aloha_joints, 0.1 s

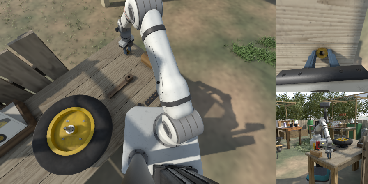R joints -24 57 80 0 43 -29, 643 256 18, 1 0 -100, 79 -61 0, 33. Torso joints 528. Base. Head 2 66. Camera -16 152 736, 40 1 -91, 3 -100 0
[-0.414, 0.990, 1.402, -0.003, 0.743, -0.501, 0.30, 0.528, 0.000, 0.000, 0.000, 0.034, 1.153]

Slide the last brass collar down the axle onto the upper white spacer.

[-0.435, 0.929, 1.465, -0.003, 0.742, -0.480, 0.24, 0.529, 0.000, 0.000, 0.000, 0.034, 1.153]
